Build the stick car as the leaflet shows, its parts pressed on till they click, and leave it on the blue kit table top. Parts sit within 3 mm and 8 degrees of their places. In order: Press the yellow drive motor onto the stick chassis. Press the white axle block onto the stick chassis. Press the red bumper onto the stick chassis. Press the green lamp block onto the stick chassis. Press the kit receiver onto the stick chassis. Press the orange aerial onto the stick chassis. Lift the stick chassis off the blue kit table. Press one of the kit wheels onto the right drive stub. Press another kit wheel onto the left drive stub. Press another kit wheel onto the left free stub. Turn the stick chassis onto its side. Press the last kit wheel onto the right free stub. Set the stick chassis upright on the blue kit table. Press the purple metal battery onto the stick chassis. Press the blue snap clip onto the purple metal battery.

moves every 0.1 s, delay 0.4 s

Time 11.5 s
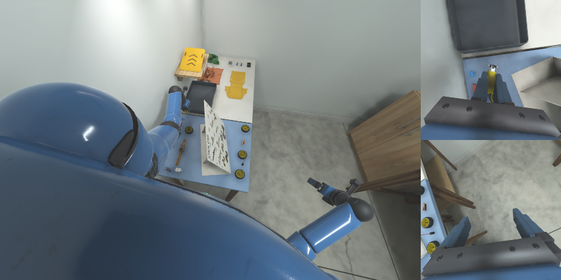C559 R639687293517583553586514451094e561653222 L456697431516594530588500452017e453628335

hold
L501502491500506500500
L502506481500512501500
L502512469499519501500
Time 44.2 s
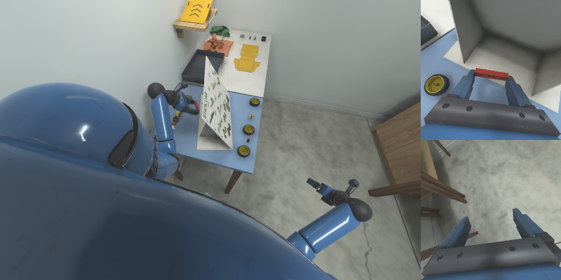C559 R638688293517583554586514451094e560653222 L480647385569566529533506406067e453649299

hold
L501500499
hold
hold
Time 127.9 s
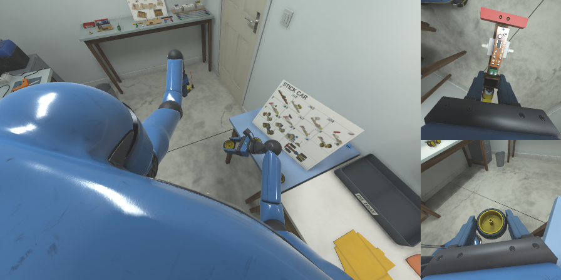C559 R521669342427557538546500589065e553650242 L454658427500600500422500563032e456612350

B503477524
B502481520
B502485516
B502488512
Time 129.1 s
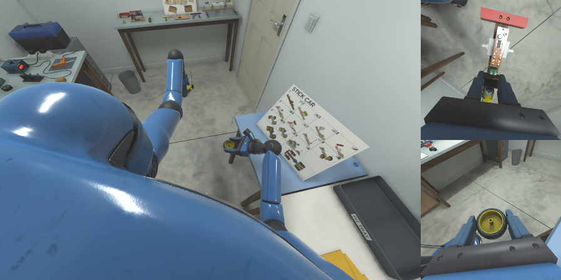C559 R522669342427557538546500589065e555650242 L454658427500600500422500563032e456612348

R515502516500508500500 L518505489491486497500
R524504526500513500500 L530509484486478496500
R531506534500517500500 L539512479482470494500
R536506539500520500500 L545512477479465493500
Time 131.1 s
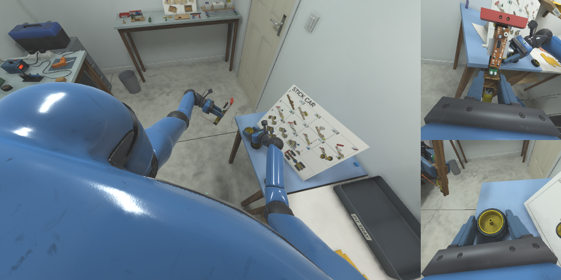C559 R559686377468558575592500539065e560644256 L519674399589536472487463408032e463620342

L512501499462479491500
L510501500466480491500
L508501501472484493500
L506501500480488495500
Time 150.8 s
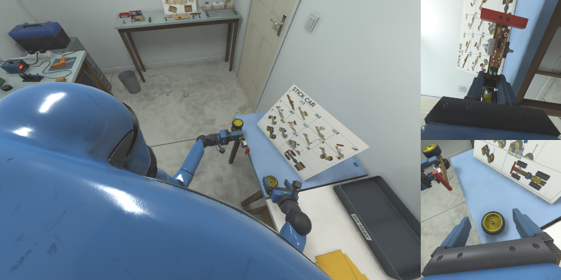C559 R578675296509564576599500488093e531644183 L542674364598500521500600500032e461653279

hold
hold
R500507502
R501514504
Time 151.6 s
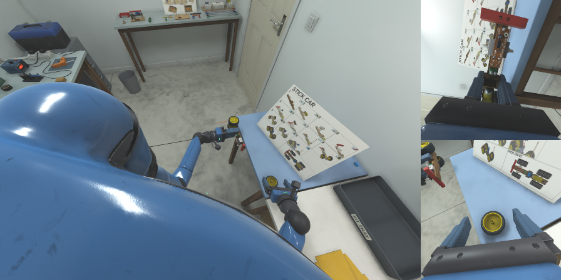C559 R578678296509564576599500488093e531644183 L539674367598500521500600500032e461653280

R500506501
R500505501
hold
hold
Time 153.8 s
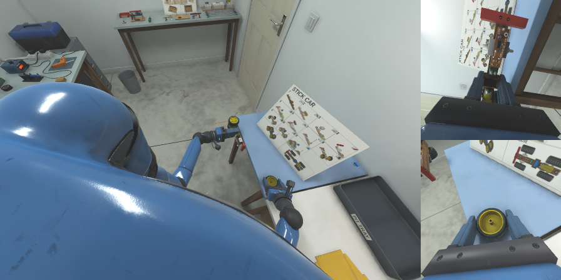C559 R578686299509564576599500488065e533646185 L539674367598500521500600500032e461653280

R489496547500490501500
R488498550500489500500
R488498550500489500500
R488497549500489500500
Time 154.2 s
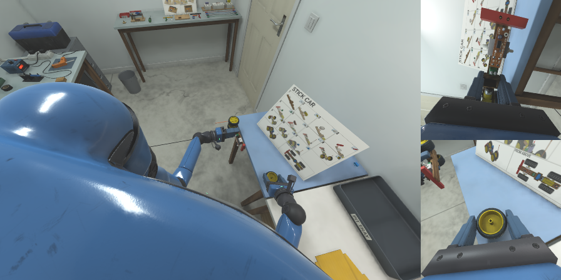C559 R576679305506564577600500493065e538648189 L539674367598499521500600500032e461653280

R487497549500489500500
R488498549501490500500
R489498549501490500500
R489498549500489500500
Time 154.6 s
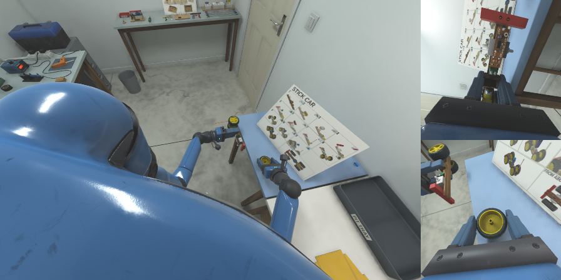C559 R570678329492564576599500511065e550653212 L539674367598500521500600500032e461653280

R488498548500489500500
R490501542500491500500
R492505533500493500500
R496512519500496500500
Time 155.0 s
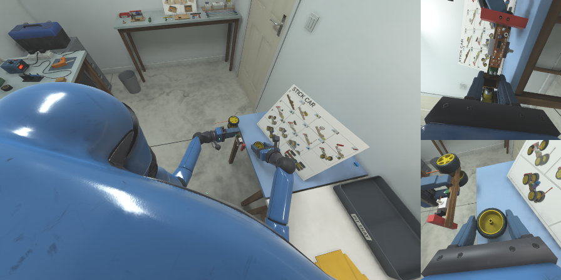C559 R565677348481564575597500524065e555653229 L539674367598500521500600500032e461653280

R499519507
R500517500
R500511499
R500507499
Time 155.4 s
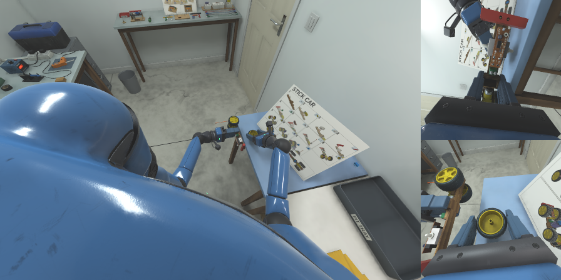C559 R561678367471564571592500538065e559648248 L539674367598500521500600500032e461653280

R500505499
hold
hold
hold
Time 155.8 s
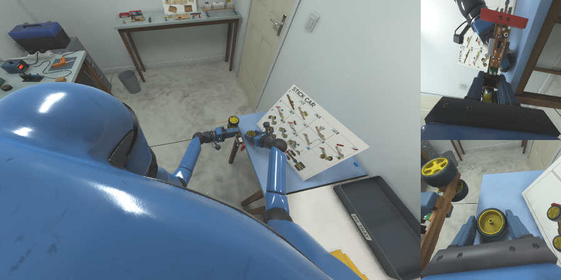C559 R560685369470564571592500539065e559647250 L539674367598500521500600500032e461653280

hold
R500500500500500500517
hold
hold
hold
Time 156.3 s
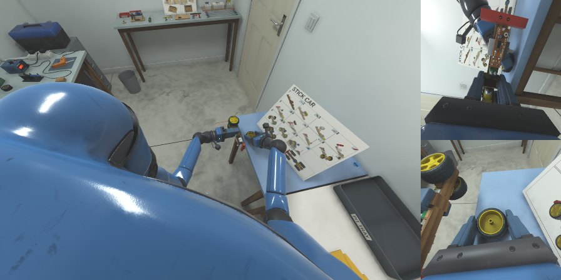C559 R560686369470564570592500539065e559647250 L539674367598500521500600500032e461653280

hold
hold
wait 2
R501491498
R501482497499499500460
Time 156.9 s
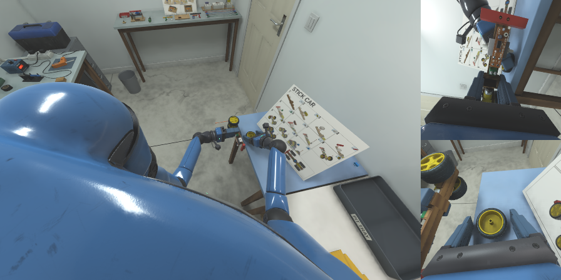C559 R560686369470564571592500539082e559647250 L539674367598500521500600500032e461653280

R500478497495498497460
R500477498490497495460
R500480498487496493500
R501484499485496492460
R501485499484495492460
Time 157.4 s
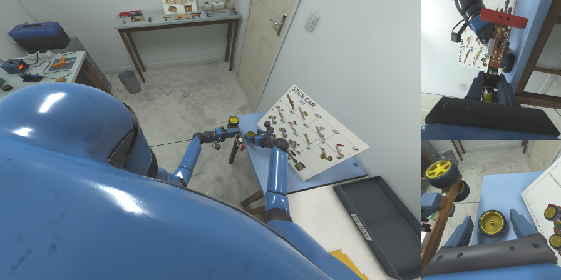C559 R561681368470566569592500540082e560647250 L539674367598500521500600500032e461653280

R501485498484495492460
R500485498484495491500
R500485498485496492500 L501499501
R501486498487496493500 L506499507
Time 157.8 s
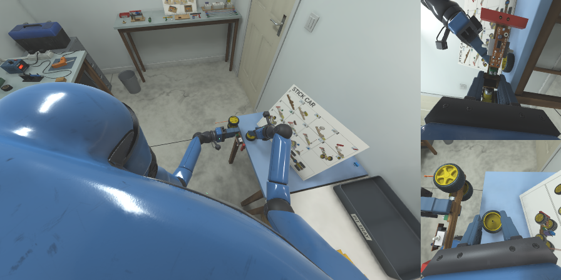C559 R561673368474581553589499545042e560643258 L539674367598500521500600500032e461653280

R501488498488497494500 L512499515
R501491499491498495500 L518499521
R500494500494498497500 L520499524500501501500
R500497499 L516499520
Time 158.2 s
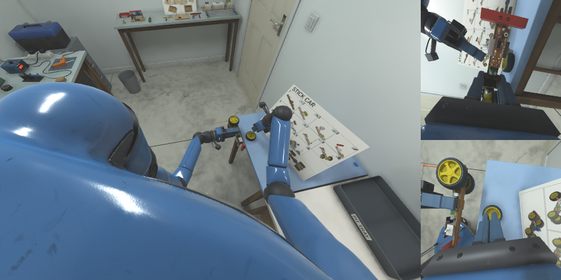C559 R561667367482593531586499552000e560635271 L539674367598500521500600500032e461653280

R500498499499499499500 L511499513
R500499499 L506499507
R500498500499500500500 L503499504
L501499502
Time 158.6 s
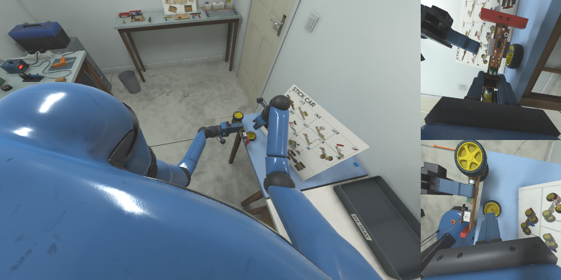C559 R561663366488597519584500555000e559629279 L547674377598500520500600500032e465651290

R500500500
hold
L500499500
hold
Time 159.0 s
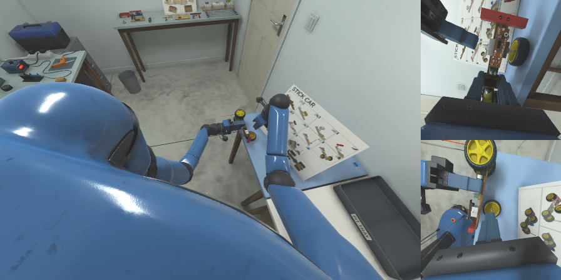C559 R562663367488598518583500555000e559628280 L550674380598500520500600500032e467650296

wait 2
L508500502
L516501504
L521501506
L522501506500499500500
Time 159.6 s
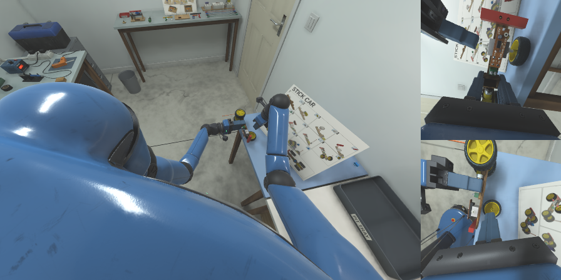C559 R562663366488598518584500555000e559628280 L550673380598500520500600500032e467650296

L517503504
L510504502
L504504501
L501504501
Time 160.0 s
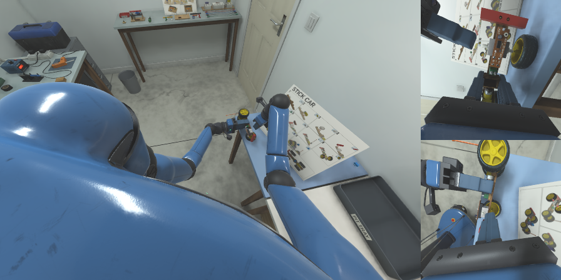C559 R562663366488598518584500555000e559628280 L557674382598500520500600500032e470648300

L499505500
L499504500
hold
L500503499
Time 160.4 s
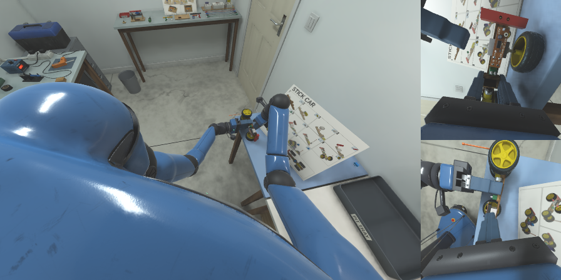C559 R562663366488598518584500555000e559628280 L561676384598500521500600500032e473647303

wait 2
L499501500
L498500500
L498500500
hold
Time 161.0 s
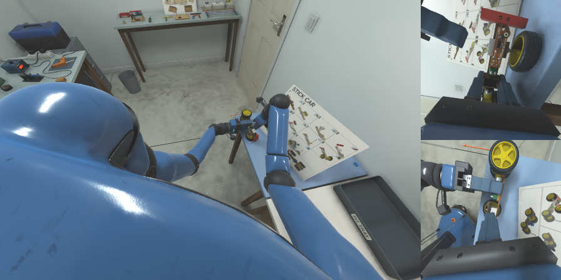C559 R562663367488598518584500555000e559628280 L561677384598499521501600499032e474646304

L499500499
L499500498
L499500499
L500499501
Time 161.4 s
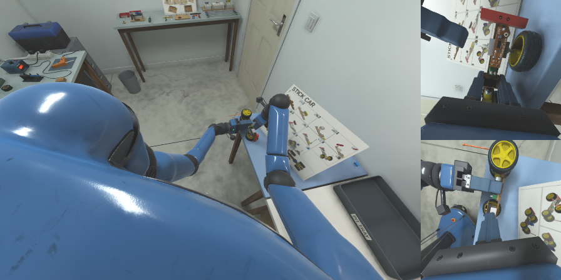C559 R561663366488598518584500555000e559628280 L561677384598500521500600499032e473647304

hold
L501499501
hold
L500499499
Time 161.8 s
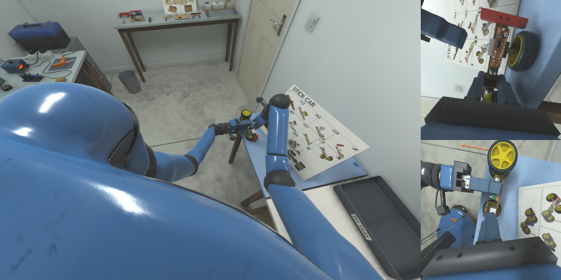C559 R562663366488598518584500555000e559628280 L561677384598500521500600500032e473647304

L500499497
L500499497
L500499499
L501499501
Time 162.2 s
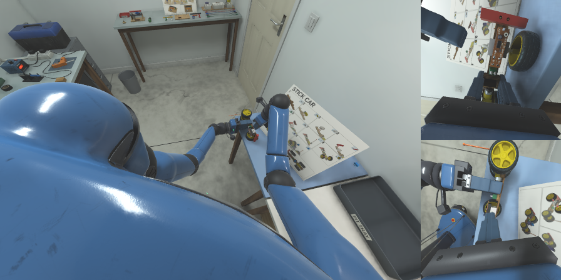C559 R562663366488598518584500555000e559628280 L561677384598500521500600500032e473646304

L501499502
L500499502
L500499500
hold
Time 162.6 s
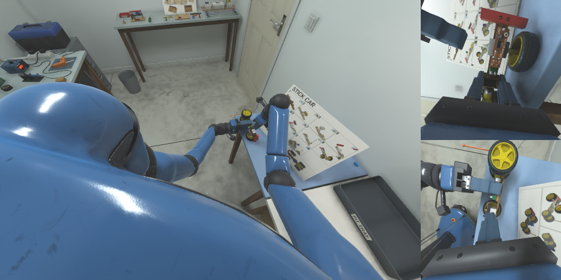C559 R562663366488598518584500555000e559628280 L561677384598500521500600500032e473647304

L500500497
hold
hold
L501499501
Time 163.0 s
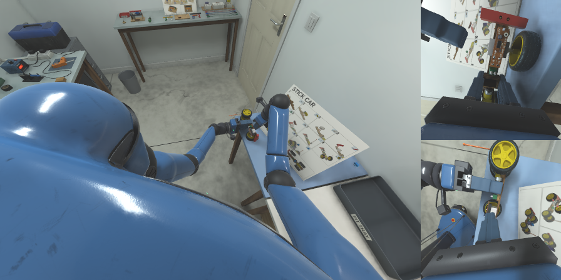C559 R562663366488598518584500555000e559628280 L561677384598500521500600500032e473646304

hold
L500499502
L500500500
L500499499
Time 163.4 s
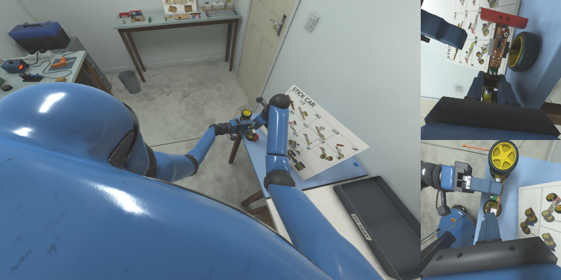C559 R562663366488598518584500555000e559628280 L561677384598500521500600500032e473647304

L500499498
hold
L499500499
L499500500
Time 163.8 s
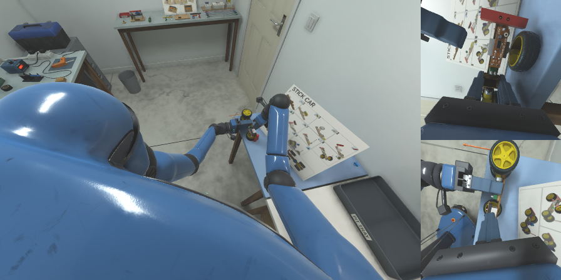C559 R562663366488598518584500555000e559628280 L561677384598500521500600500032e473646304

L499501500
L499501500
hold
L500500500
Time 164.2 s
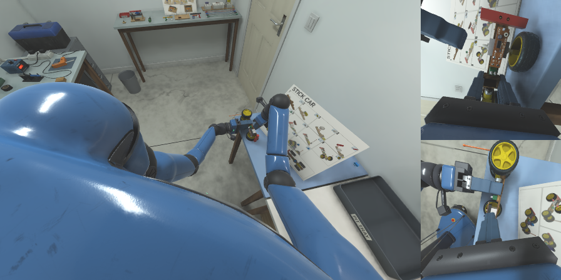C559 R562663366488598518584500555000e559628280 L561677383598500521500600500032e473647304

hold
hold
R500507500500500499500 L500500500
R499513500 L500501500
R499513500 L500502500
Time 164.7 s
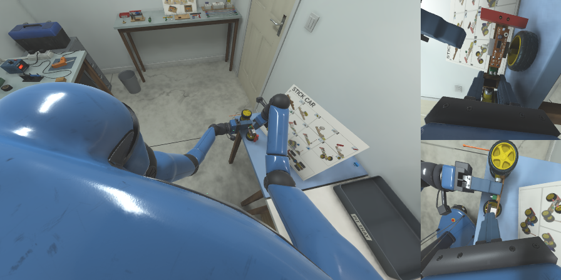C559 R562663366488598518584500555000e559628280 L561678384598500521500600500032e473646304

R500511500 L500502500
R500509500
R500508500 L500501499501500500500
R500506500
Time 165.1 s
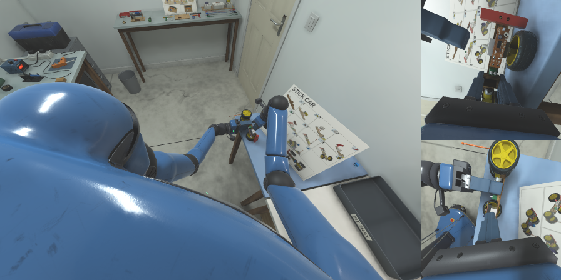C559 R561667367489598517583500555000e559628279 L561678384598500521500600500032e473646304

R500505500
R500504500
R500504500
R500506500
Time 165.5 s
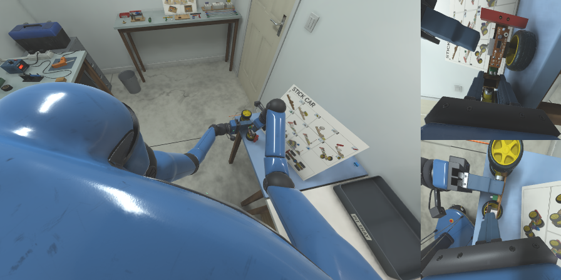C559 R561670367489598517583500555000e559629279 L561678384598500521500600500032e474646305

R500508500 L500501500
R500509500
R500511500
hold
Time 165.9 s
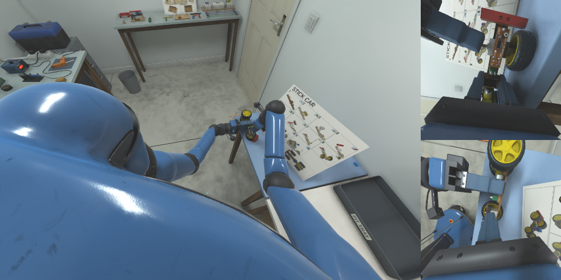C559 R561672367489598518583500555000e559629279 L561678384598500521500600500032e474646305

hold
R500501500
R501491499500500500540
R504478495502501500540
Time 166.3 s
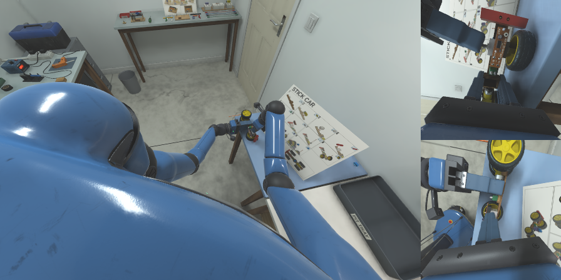C559 R562672367489598518583499555000e559629279 L561679384598500522500600500032e474646306

R510471489503503500540
R521477478506507501540
R530486469509510502540 L500499500
R535490465510511502540 L500492499500500500500
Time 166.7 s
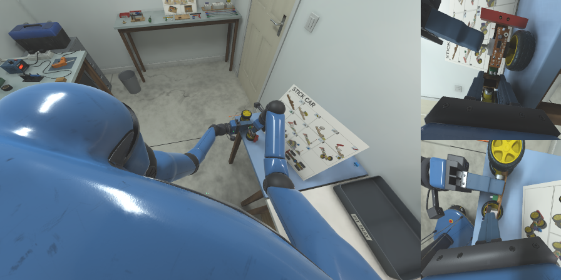C559 R561671367489598518583499555000e559629278 L561678384598500521500600499032e474646305

R536490465510511502540 L499483498497500499500
R536490464510511502540 L497476494487501496500
R535490464510511503532 L494474488475501492500
R535489464510511503500 L493473484466501490500
